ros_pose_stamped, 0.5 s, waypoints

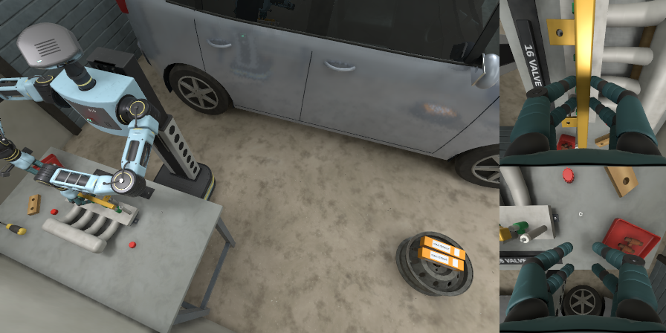R 372 -269 1000, 0 1 -100, -2 -100 -1, 26, tips 18 -21 131, 19 21 131, -19 22 131, -19 -22 131. L 405 0 967, 0 0 -100, 100 -1 0, 13, tips 18 15 131, 19 -14 131, -19 -14 130, -19 15 131. Base. Camera 511 877 1950, -42 -21 -88, -34 94 -6
right_pose: {position: {x: 0.3721, y: -0.2694, z: 1.0001}, orientation: {x: -1.000, y: 0.008, z: 0.000, w: 0.003}}
right_gripper: {position: 0.0262}
right_thumb: {thumb_x: 0.0185, thumb_y: -0.0213, thumb_z: 0.1310}
right_index: {index_x: 0.0186, index_y: 0.0212, index_z: 0.1311}
right_middle: {middle_x: -0.0186, middle_y: 0.0216, middle_z: 0.1310}
right_ring: {ring_x: -0.0186, ring_y: -0.0216, ring_z: 0.1311}
left_pose: {position: {x: 0.4045, y: 0.0002, z: 0.9672}, orientation: {x: 0.712, y: 0.702, z: -0.001, w: 0.000}}
left_gripper: {position: 0.0132}
left_thumb: {thumb_x: 0.0185, thumb_y: 0.0153, thumb_z: 0.1309}
left_index: {index_x: 0.0186, index_y: -0.0141, index_z: 0.1309}
left_middle: {middle_x: -0.0186, middle_y: -0.0141, middle_z: 0.1304}
left_ring: {ring_x: -0.0186, ring_y: 0.0152, ring_z: 0.1306}
base: {forward: 0.0000, left: 0.0000, turn_left: 0.000}

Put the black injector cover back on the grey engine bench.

right_pose: {position: {x: 0.3720, y: -0.2693, z: 1.0002}, orientation: {x: -1.000, y: 0.007, z: 0.000, w: 0.003}}
right_gripper: {position: 0.0259}
right_middle: {middle_x: -0.0186, middle_y: 0.0217, middle_z: 0.1310}
right_ring: {ring_x: -0.0186, ring_y: -0.0217, ring_z: 0.1311}
left_pose: {position: {x: 0.4039, y: 0.0004, z: 0.9519}, orientation: {x: 0.712, y: 0.702, z: 0.002, w: 0.002}}
left_gripper: {position: 0.0000}
left_thumb: {thumb_x: 0.0185, thumb_y: -0.0076, thumb_z: 0.1200}
left_index: {index_x: 0.0186, index_y: 0.0236, index_z: 0.1050}
left_middle: {middle_x: -0.0186, middle_y: 0.0217, middle_z: 0.1056}
left_ring: {ring_x: -0.0186, ring_y: -0.0206, ring_z: 0.1071}
base: {forward: 0.0001, left: 0.0002, turn_left: 0.000}
